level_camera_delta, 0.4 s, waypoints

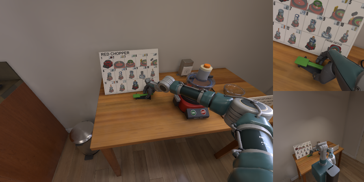R 65 531 550, -38 92 -3, -9 -1 100, 34, tips 15 22 124, 24 72 125, 6 71 125, -10 40 66, -21 39 60. Base. Camera 555, 0 67 74, 100 0 0

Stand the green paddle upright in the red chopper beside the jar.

R500500502500500500501t500500500i500500501m500500500r500500500l500500500 B500500500
